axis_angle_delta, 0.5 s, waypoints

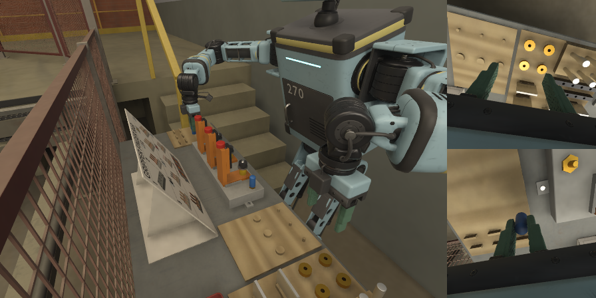R 438 -311 70, 0 1 -100, 0 100 1, 18. L 357 395 162, -2 0 -100, 0 100 0, 70. Base. Camera 683 643 546, -32 -79 -52, -92 40 -4

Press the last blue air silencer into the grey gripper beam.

right position: -5.2 7.6 3.1; gripper: 0.0
left position: 0.0 0.0 0.0
base: 0.0 0.0 0.0
